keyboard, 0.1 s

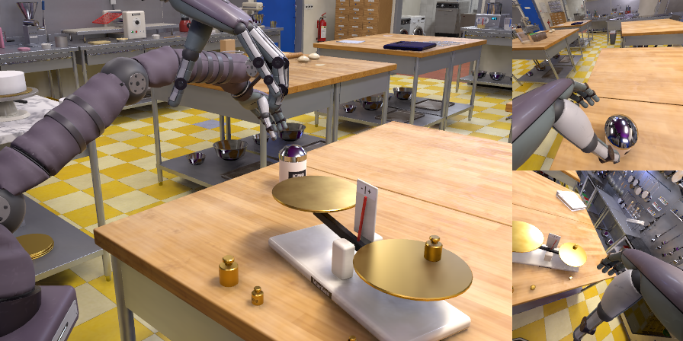R -45 144 676, 0 100 0, 100 0 1, 114, tips 15 -24 137, 21 109 141, 4 109 141, -13 110 136, -28 111 118. L 61 399 1426, 48 87 -14, -28 0 -96, 100, tips 15 16 140, 21 -99 141, 4 -99 140, -12 -100 136, -27 -102 120. Camera 575, 0 34 94, 100 1 0

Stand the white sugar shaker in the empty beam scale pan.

L> d2 f8 s3 x1
